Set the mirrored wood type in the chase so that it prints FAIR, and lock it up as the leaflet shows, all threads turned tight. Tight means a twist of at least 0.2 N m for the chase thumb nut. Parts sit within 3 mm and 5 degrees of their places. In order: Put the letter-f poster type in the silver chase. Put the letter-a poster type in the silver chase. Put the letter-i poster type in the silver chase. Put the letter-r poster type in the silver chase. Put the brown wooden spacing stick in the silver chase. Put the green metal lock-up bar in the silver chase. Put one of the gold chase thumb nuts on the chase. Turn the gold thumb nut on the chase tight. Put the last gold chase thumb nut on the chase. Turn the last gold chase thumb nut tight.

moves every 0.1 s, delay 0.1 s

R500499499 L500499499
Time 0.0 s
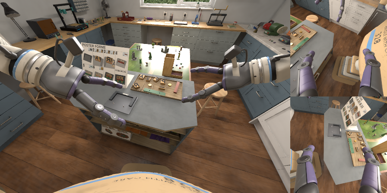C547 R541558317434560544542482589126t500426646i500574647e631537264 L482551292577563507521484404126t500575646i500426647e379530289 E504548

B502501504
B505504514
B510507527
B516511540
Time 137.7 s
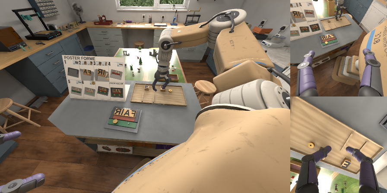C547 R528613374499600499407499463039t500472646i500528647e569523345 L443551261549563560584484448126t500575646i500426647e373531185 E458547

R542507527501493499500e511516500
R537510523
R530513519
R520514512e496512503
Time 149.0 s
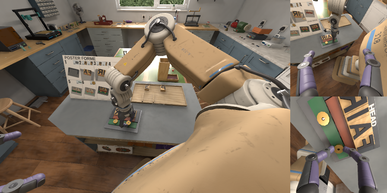C547 R477628318500600500567500574020t500481646i500518646e515525338 L443551261549563560584484448126t500575646i500426647e374531186 E458547

R502498500500554500500
R502499500500555500500
R501499500500555500500i500488496
R501499500500555500500e501508502
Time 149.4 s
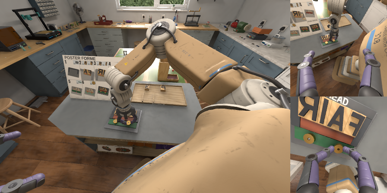C547 R477628318500600500600500505020t500481646i500518646e516528340 L443551261549563560584484448126t500575646i500426647e374531186 E458547

R502498500500554500500
R502499500500554500500
R502499500500556500500
R502499500500555500500e501505501
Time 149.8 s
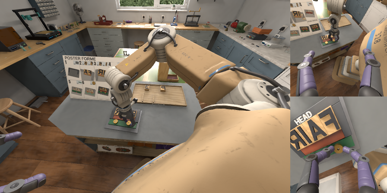C547 R477629318500600500572500431020t500481646i500518647e517532341 L443551261549563560584484448126t500575646i500426647e374531185 E458547

R502499500500554500500
R502498500500554500500
R502499500500554500500e501506501
R502499499500554500500e499499500
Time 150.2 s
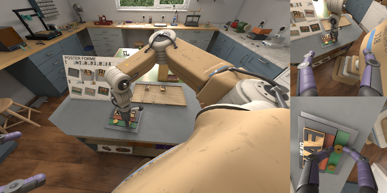C547 R477629318500600500500500400020t500482646i500518647e518535342 L443551261549563560584484448126t500575646i500426647e374531185 E458547

R502498499500555500500
R502498499500555500500e500501500 Le500501502
R502499499500555500500e498496499
R502499499500554500500i500486495
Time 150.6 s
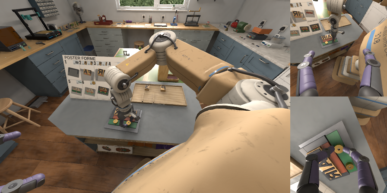C547 R477628318500600500428500430020t500482646i500518647e518535342 L443551261549563560584484448126t500575646i500426647e374531186 E458547

R502498499500554501500
R501498499500555501500e500499500
R501499499500554500500e497495499
R501498499500550500500
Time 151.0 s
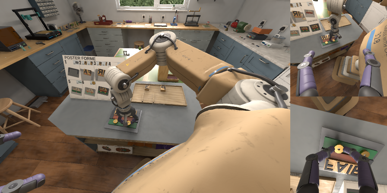C547 R477628318500600501400500503020t500482646i500519647e518535342 L443551261549563560584484448126t500575646i500426647e374531186 E458547

R501498499499532501500
R501499500500513501500
hold
R501498499500500500500
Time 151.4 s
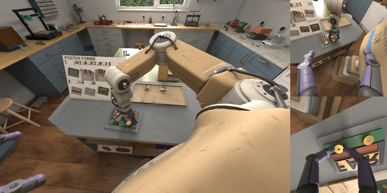C547 R477629318500600500413500550020t500482646i500519647e518536342 L443551261549563560584484448126t500575646i500426647e374531186 E458547

hold
Rt500507497i500489496
R501498500500498500500t500502499i500496499
R501497500500493500500t500499500i500501500
